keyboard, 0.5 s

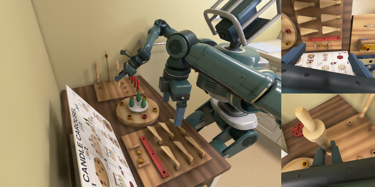R -125 448 825, -71 70 -6, -9 0 100, 15. L 105 325 400, 0 100 0, 15 0 -99, 110. Base. Camera 1388, 1 55 83, 100 -2 0

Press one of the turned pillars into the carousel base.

R> d75 f14 s51 q15 x15
